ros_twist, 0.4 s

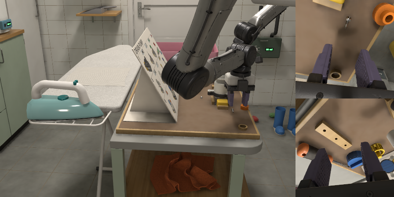R 415 -263 111, 22 17 -96, -26 96 11, 50. L 235 -68 76, 0 0 -100, -63 -77 0, 40. Base. Camera -378 854 523, 72 -59 -38, -64 -77 -1

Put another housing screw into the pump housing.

right_twist: {linear: {x: 0.100, y: -0.021, z: -0.006}, angular: {x: -0.03, y: 0.16, z: -1.46}}
right_gripper: {position: 0.050}
left_twist: {linear: {x: 0.000, y: 0.000, z: 0.000}, angular: {x: 0.00, y: 0.00, z: 0.00}}
left_gripper: {position: 0.040}
cmd_vel: {linear: {x: 0.000, y: 0.000}, angular: {z: 0.000}}
